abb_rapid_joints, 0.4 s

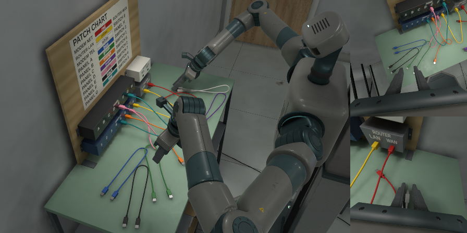R joints 100 58 -124 116 -134 48 -107, 661 -328 17, 57 7 -82, 12 -99 0, 24. L joints 129 73 -104 135 -82 83 -133, 473 336 259, 35 -10 -93, -26 -96 1, 36. Torso joints 633. Base. Camera 211 977 1054, 24 -70 -67, -94 -34 2
T_ROB_R: MoveAbsJ [100.3,57.5,-123.8,115.8,-133.7,47.7,-107.1], vmax, fine, tool0;
T_ROB_R: g_MoveTo 24.2;
T_ROB_L: MoveAbsJ [128.7,73.2,-104.5,134.8,-81.8,83.1,-133.5], vmax, fine, tool0;
T_ROB_L: g_MoveTo 36.0;
Set_torso [633.0];
Set_base [0.0,0.0,0.0];

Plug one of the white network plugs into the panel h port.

T_ROB_R: MoveAbsJ [100.3,58.9,-123.8,118.0,-134.6,48.8,-106.5], vmax, fine, tool0;
Set_base [0.1,0.0,0.0];
